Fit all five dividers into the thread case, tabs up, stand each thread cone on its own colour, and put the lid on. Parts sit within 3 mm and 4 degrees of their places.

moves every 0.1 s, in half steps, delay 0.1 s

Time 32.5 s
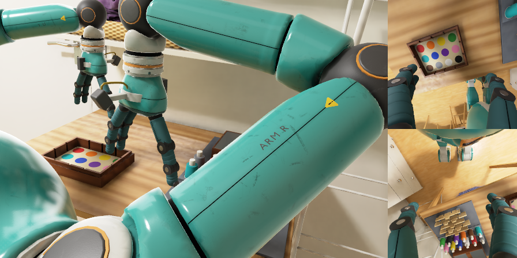C523 R483565368500600501426500567126t500425646i512574647m488574647e547521332 L439575454500600500575500434126t500575645i512426647m488426647e367534445

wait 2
R500502500 L500502500
Re502494500 Le498490498
Re502488500 Le498484498
Re502486500 Le496480499
Re502486500 Le495478497
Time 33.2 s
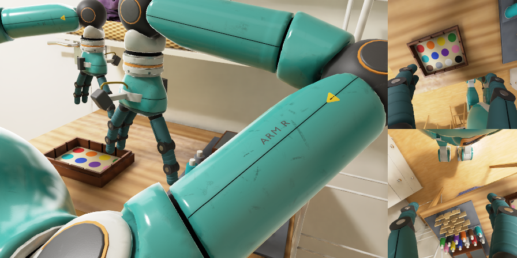C523 R483565368500600501426500567126t500425646i512574647m488574647e547519332 L439575454500600500575500433126t500575645i512426647m488426647e366532445

R500502500e502482498 L500502502e495474497
Re504480497 Le495470497
Re504478497 Le497466496
Re502476498 L502502500e497464496
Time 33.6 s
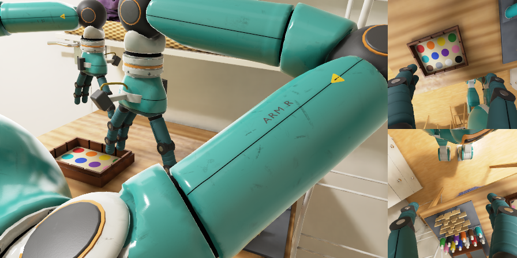C523 R483565368500600501426500567126t500425646i512574647m488574647e547515331 L438575455500600500575500433126t500575645i512426647m488426647e365527444

Re502476498 L500504500e498466498
Re502474498 Le498462498
R500502498e501472496 Le499456496
Re499472496 Le501454496
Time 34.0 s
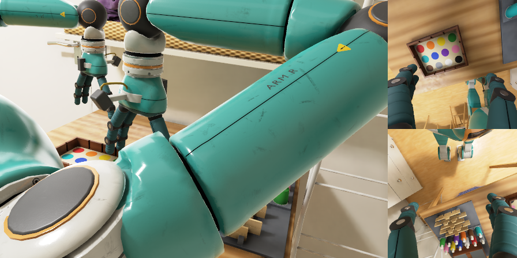C523 R483565368500600501426500567126t500425646i512574647m488574647e548510331 L439576454500600500575500433126t500575645i512426647m488426647e365519443

Re499472496 Le504454497
Re497468494 Le506450497
Re495466493 Le507448495
Re493468491 Le509450495
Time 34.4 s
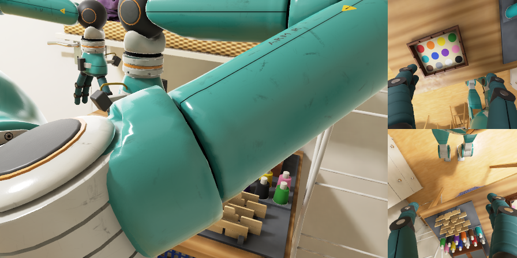C523 R483566368500600501426500567126t500425646i512574647m488574647e547504330 L439576454500600499575500433126t500575645i512426647m488426647e365509442

Re493470491 L500500500e512454496
R500498500e492472489 Le511460494
Re490476489 Le509466495
Re495484491 L500500500e509474495
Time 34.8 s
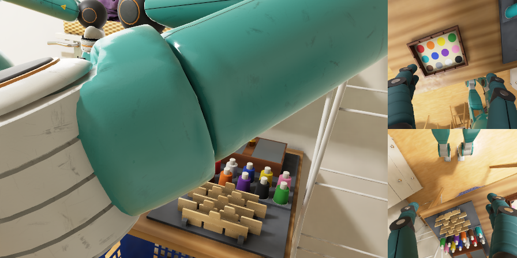C523 R483565368500600501426500567126t500425646i512574647m488574647e545496328 L439575454500600499575500433126t500575645i512426647m488426647e367498441

R500494500e492480489 Le505474493
Re495492495 L498502500
L500494502
hold
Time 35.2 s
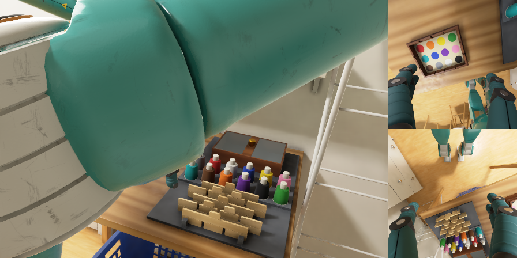C523 R483565368500600500426500567126t500425646i512574647m488574647e543493327 L439575454500600499575500433126t500575645i512426647m488426647e369493440

hold
L500494500502500500500
hold
hold
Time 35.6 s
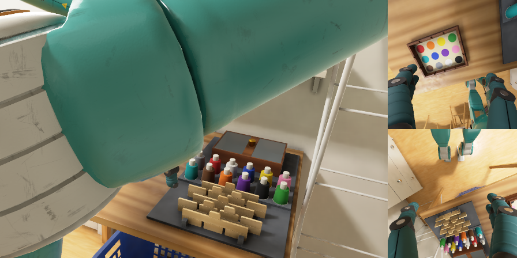C523 R483566368500600500426500567126t500425646i512574647m488574647e544493327 L439576454500600500575500434126t500575645i512426647m488426647e369494440

hold
B502503504
B505508513
B509515524
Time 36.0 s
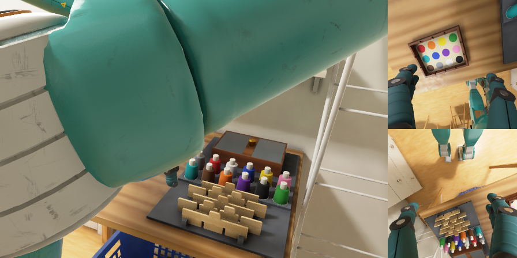C523 R483565369500600501425500567126t500425646i512574647m488574647e543493327 L437575455500600500575500434126t500575645i512426647m488426647e368494440

B513521533
B516527541
B518531548
B520534552
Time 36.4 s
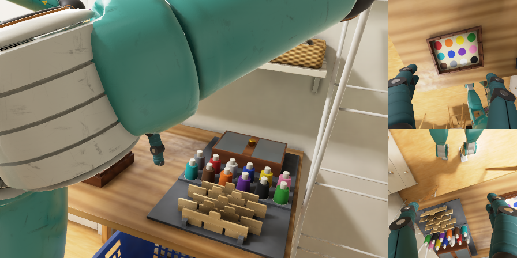C523 R474565386500600501419500558126t500425646i512574647m488574647e539493347 L419575466500600500582500442126t500575645i512426647m488426647e354494444

B521535555
B521536556
B520536555
B519534553
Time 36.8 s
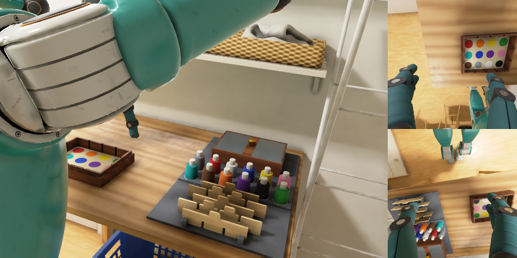C523 R456565410500600500410500544126t500425646i512574647m488574647e527493382 L389575480500600500590500457126t500575645i512426647m488426647e329494447

B518531549
B516526542
B513521533
B509515524
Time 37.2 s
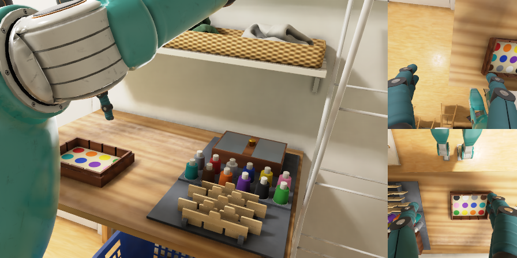C523 R438565427500600500405500531126t500425646i512574647m488574647e511493411 L362575488500600500595500469126t500575645i512426647m488426647e306494446

B505509515
hold
hold
hold
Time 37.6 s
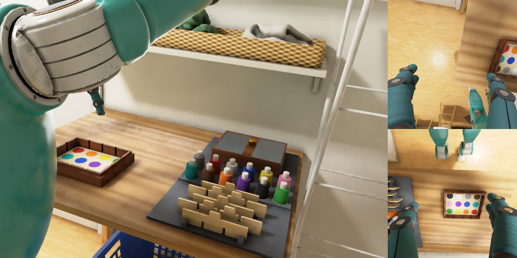C523 R432565431500600501404500528126t500425646i512574647m488574647e505493420 L355575489500600500596500473126t500575645i512426647m488426647e298494445

hold
hold
hold
hold
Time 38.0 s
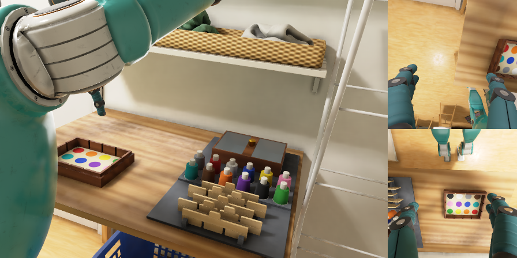C523 R433565431500600501404500528126t500425646i512574647m488574647e506493420 L355575488500600500596500473126t500575645i512426647m488426647e299494445

hold
R519506495500504500500t500506500i500494500m500494500 L500500500
R541514488500510500500t500512500i500488500m500488500
R558518483500520502500t500511500i500489500m500489500
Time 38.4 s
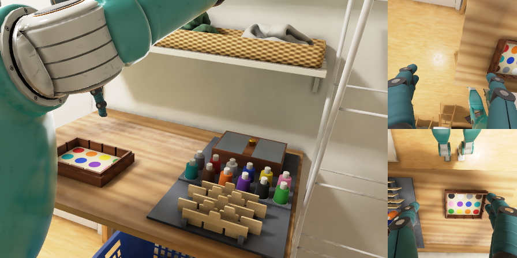C523 R436566430500600501405500530124t500429646i512570647m488570647e507493419 L355575489500600500596500473126t500575645i512426647m488426647e299494445

R564518482500530502500t500509499i500490499m500490499
R562518482500536502500t500507500i500489500m500489500
R558518483500538500500t500506500i500489500m500489500
R558518485500540500500t500506500i500488500m500488500
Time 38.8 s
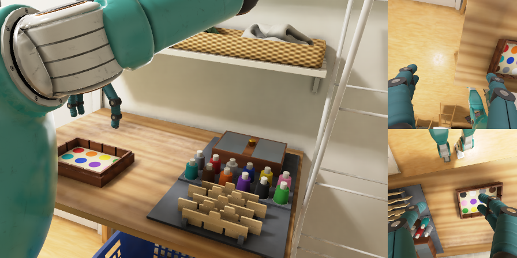C523 R449570426499600501414498550097t500441646i512555647m488555647e519496409 L355575488500600500596500473126t500575645i512426647m488426647e299494445

R560520485500540502500t500507500i500489500m500489500
R560518483500538502500t500507500i500489500m500489500e545504436
R560518483500538500500t500508500i500488500m500488500e539502437
R558518485502538500500t500509500i500488500m500488500e533506438
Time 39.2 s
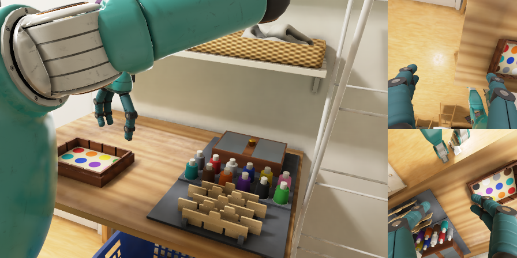C523 R462574423498600502432497573075t500449646i512541647m488541647e529498397 L355575488500600500596500473126t500575645i512426647m488426647e299494445

R554518483502538500500t500509500i500488500m500488500e529502439
R537514488500526500500t500509500i500488500m500488500e506466461
R523508494500516500500t500510500i500487500m500487500e481428481
R518504497500512500500t500512500i500487500m500487500e474424486 Le500500502
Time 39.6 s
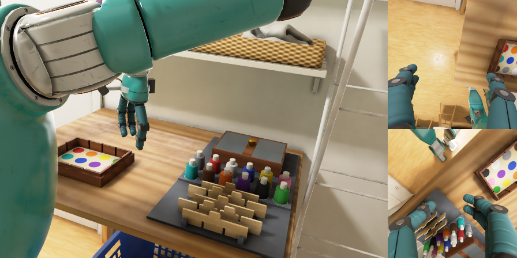C523 R471578420498600503450496587049t500460646i512527647m488527647e534496385 L355575488500600500596500473126t500575645i512426647m488426647e299493445

R518502497500510500500t500512500i500494500m500494500e477440485
R517504495500510500500t500513500i500494500m500494500e482456489
R517504495500510500500t500513500e488474490
R516504496500510500500t500503499i500496499m500496499e494484489
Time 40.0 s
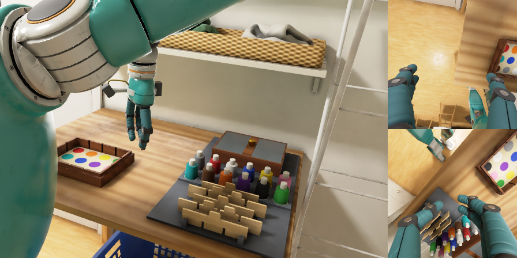C523 R475579419498600504457496590024t500476646i512517647m488517647e530483382 L355575488500600500596500473126t500575645i512426647m488426647e299494445

R521506493500514500500t500503500i500499500m500499500e496484484
R539512488502526500500t500505499i500497499m500497499e501488469
R552516486502536500500t500513496i500492497m500492497e523512450
R558520483502538500500t500502500i500499500m500499500e539544437
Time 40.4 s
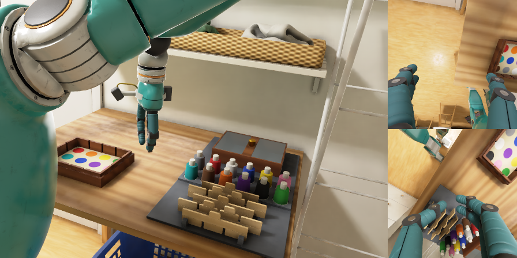C523 R481581418498600505471495596014t500482645i512514646m488514646e529479378 L355575489500600500596500473126t500575645i512426647m488426647e299494445

R560520483502538500500t500499501i500503501m500503501e542558429
R558522483502538500500e536562430
R556524485502540500500e526554435
R556526485500540498500e520544444
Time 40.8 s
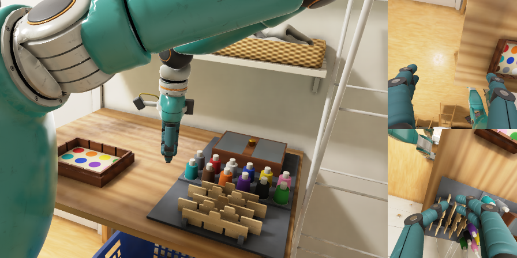C523 R494585414499600507500493600013t500484645i512514647m488514647e538490363 L355575488500600500596500473126t500575645i512426647m488426647e299494445

R556530485500538498500e513536451
R556538485502538500500e507530456
R552546486502534500500e507524467
R547554487502522500500
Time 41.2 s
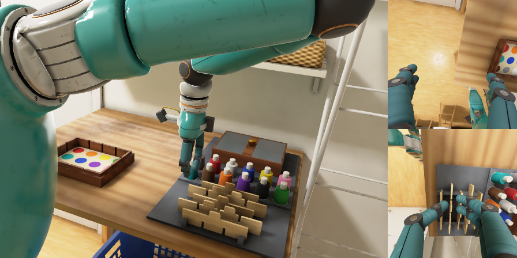C523 R506593411502600507529493596014t500484645i512515647m488515647e540498352 L355575488500600500596500473126t500575645i512426647m488426647e299494445

R535558489502510498500
R519552495
R506540497500500500500
R500520500
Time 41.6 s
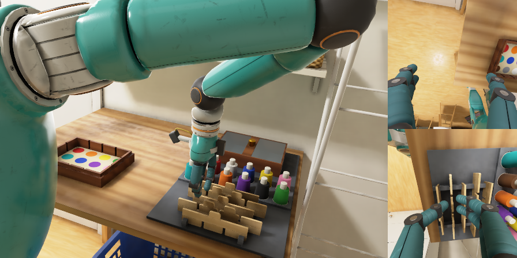C523 R513604409503600507536492593014t500484645i512515647m488515647e541501352 L355575488500600500596500473126t500575645i512426647m488426647e299494445

hold
hold
hold
hold
R506512501
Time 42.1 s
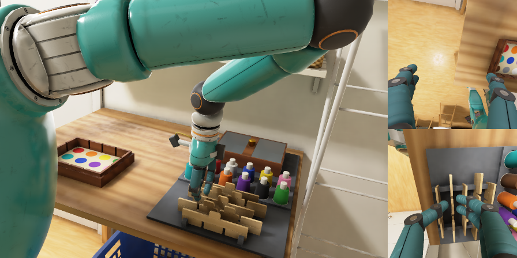C523 R513606409503600507536492593014t500484645i512515647m488515647e542502354 L355575488500600500596500473126t500575645i512426647m488426647e299494445

R510524500
R508534499
R502538500e505520521
R500534500
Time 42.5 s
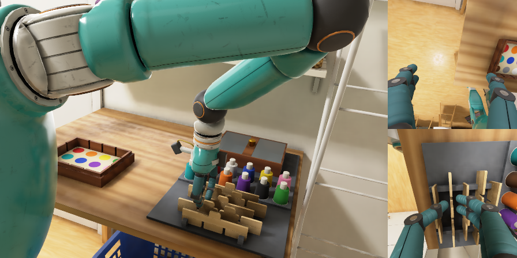C523 R514612409503600507535492593014t500484645i512515647m488515647e542504357 L355575488500600500596500473126t500575645i512426647m488426647e299494445

R500524500
R500510500
hold
hold
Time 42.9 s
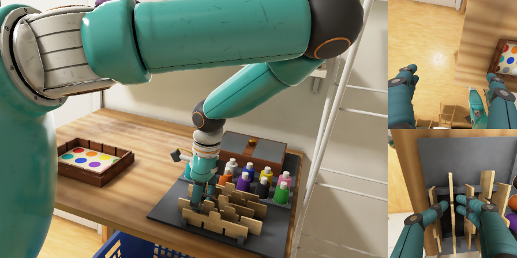C523 R514615409503600508535492593014t500484645i512515647m488515647e543506359 L355575488500600500596500473126t500575645i512426647m488426647e299494445

hold
Rt500505500i500495500m500495500
hold
Rt500505500i500495500m500495500
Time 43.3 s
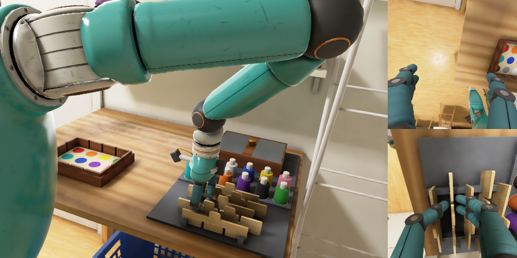C523 R514615409503600508535492593010t500486645i512513647m488513647e543506359 L355575488500600500596500473126t500575645i512426647m488426647e299494445

Rt500505500i500495500m500495500
Rt500505500i500495500m500495500
Rt500501500i500499500m500499500
Rt500509495i500493496m500493496
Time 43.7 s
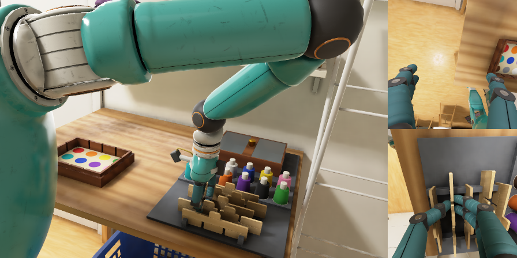C523 R514615409503600508535492593002t500490646i512509647m488509647e543506359 L355575488500600500596500473126t500575645i512426647m488426647e299494445

Rt500518490i500486493m500486493
Rt500524485i500481490m500481490
hold
R500490500t500522487
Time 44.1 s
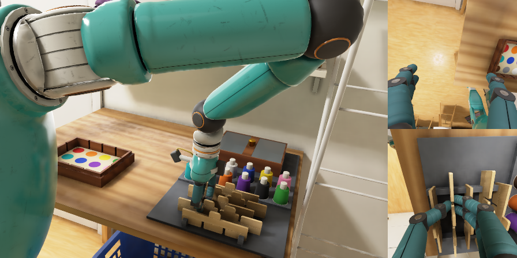C523 R514615409503600508536492593000t500492644i512508646m488508646e543506359 L355575488500600500596500473126t500575645i512426647m488426647e299494445

R500470500i500481491
R498448502
R495432505
R476432518
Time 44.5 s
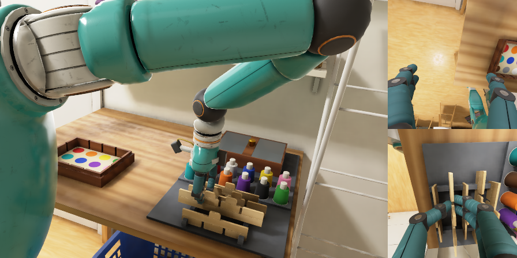C523 R514607409503600508535492593000t500492644i512508646m488508646e542504355 L355575488500600500596500473126t500575645i512426647m488426647e299494445

R447444539
R425464554
R413484562e492494615
R409498565e482496628
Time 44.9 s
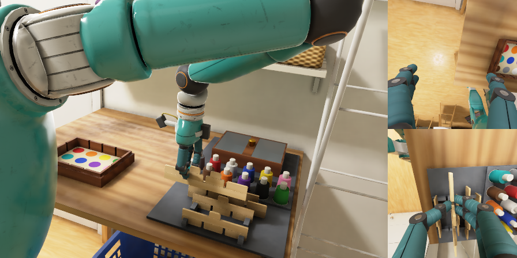C523 R502597418503600508535492593000t500492644i512508646m488508646e541501360 L355575488500600500596500473126t500575645i512426647m488426647e299494445

R411502565500500502500e469500626
R411500563
R409500565
R409504563
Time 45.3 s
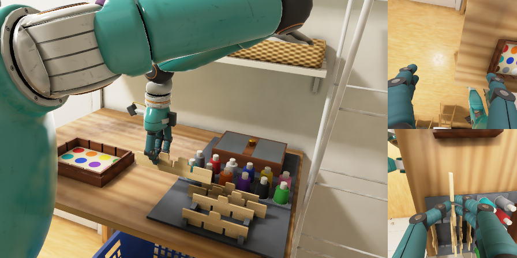C523 R482597432502600508535492593000t500492644i512508646m488508646e535501387 L355575488500600500596500473126t500575645i512426647m488426647e299494445

R409500565
R411498565e433506589
R411500565502500502500e428506582
R409500565e425508575
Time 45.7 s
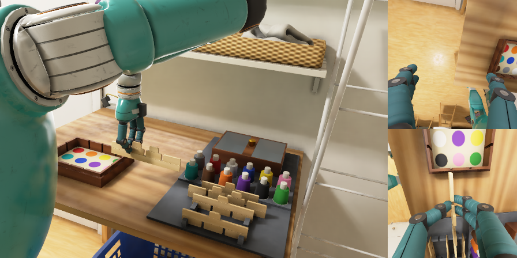C523 R463597445502600508536492593000t500492644i512508646m488508646e522504409 L355575488500600500596500473126t500575645i512426647m488426647e299494445

R409502563500500502500e424514569
R409500565e420516561
R409500565502500502500e417518553
R411498565e416516545
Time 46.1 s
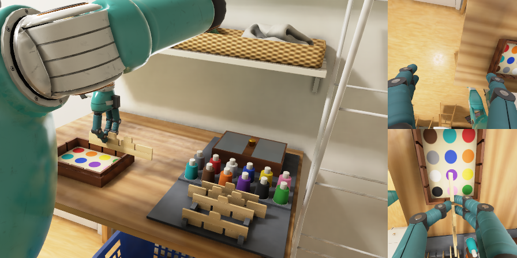C523 R440597461500600508536492593000t500492644i512508646m488508646e501507427 L355575489500600500596500473126t500575645i512426647m488426647e299494445

R416504560e417522541
R422508557e422524534
R435514549
R453518534
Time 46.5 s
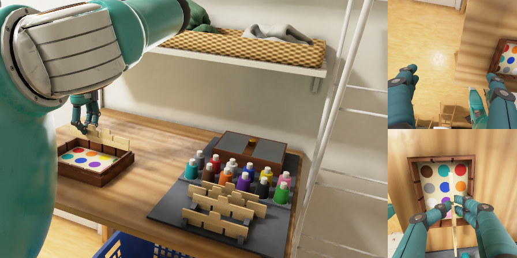C523 R425598472500600508536493593000t500492644i512508646m488508646e487511433 L355575488500600500596500473126t500575645i512426647m488426647e299494445

R473528518
R489524508
R498514502
hold
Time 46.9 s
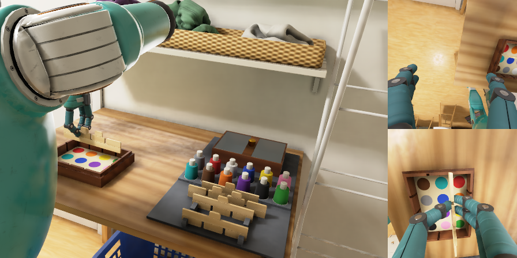C523 R420603476500600508536492593000t500492644i512508646m488508646e479516436 L355575488500600500596500473126t500575645i512426647m488426647e299494445

R500500500
hold
hold
R500506500504500499500
R502512498506500497500
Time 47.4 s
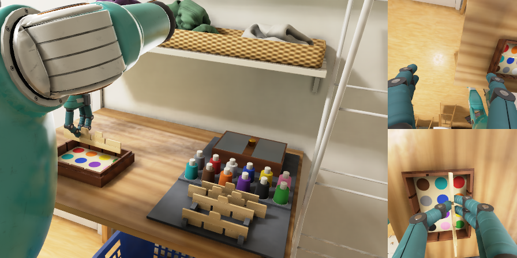C523 R420603476500600509536492593000t500492644i512508646m488508646e479517436 L355575488500600500596500473126t500575645i512426647m488426647e299494445

R502514498506502497500t500521488i500481490m500481490
R500512500
R500510500500500500500
R500508498
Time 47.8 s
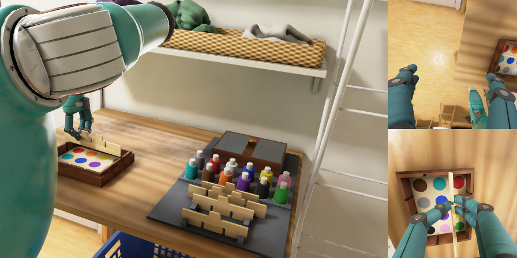C523 R420606476502599512537488592000t500492644i512508646m488508646e479517436 L355575488500600500596500473126t500575645i512426647m488426647e299494445

R499506496
R499502496
R500500502
R503502508
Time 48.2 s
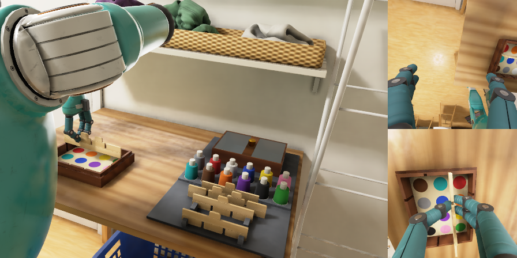C523 R420607475501599512536489593000t500492644i512508646m488508646e479518436 L355575488500600500596500473126t500575645i512426647m488426647e299494445

R505506503
R504508497500500502500
R501506496
R500504498500500500500
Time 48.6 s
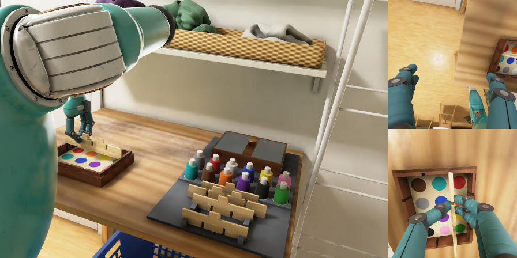C523 R420608475501599512537489592000t500492644i512508646m488508646e479519436 L355575488500600500596500473126t500575645i512426647m488426647e299494445

R497502496
hold
R500500502
R503502506
